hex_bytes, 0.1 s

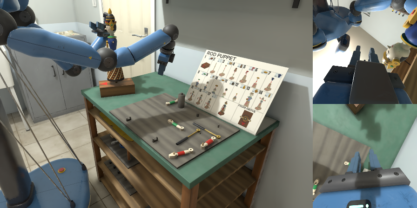R 28 351 1081, -16 92 36, 29 -30 91, 28. L -333 135 1207, -10 -33 -94, 99 0 -11, 28. Base. Camera 520, 0 45 89, 100 0 0

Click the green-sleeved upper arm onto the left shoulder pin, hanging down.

7CD7A382E8647C274FA35800800800800800800B3B800800800
